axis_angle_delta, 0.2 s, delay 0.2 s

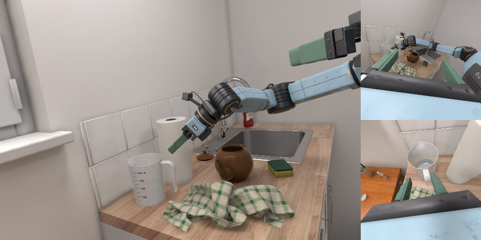R 626 -350 192, 72 -28 -64, -37 -93 0, 49. L 420 79 412, 0 -100 -7, -100 0 7, 110. Camera 649 358 403, -7 -98 -18, -99 9 -12

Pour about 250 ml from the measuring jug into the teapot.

right position: -2.9 -0.8 -5.8; rotation: 0.30 0.34 0.89 0.8
left position: 0.0 0.0 0.0
